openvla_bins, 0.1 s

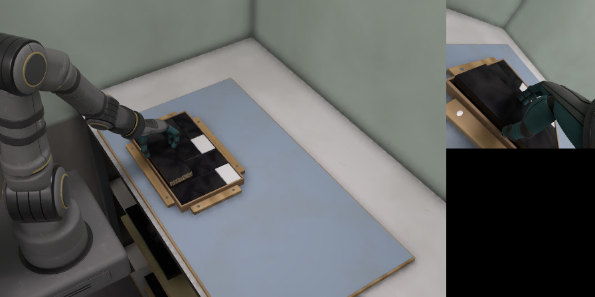R -154 -1 1358, 10 69 72, 85 -43 30, 54, tips 13 6 105, 18 72 105, 4 72 105. Base. Camera 1007, -1 -71 -70

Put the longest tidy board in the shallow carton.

128 129 128 130 127 130 122 128 128 128 128 128 128 128 128 128 128 128 128
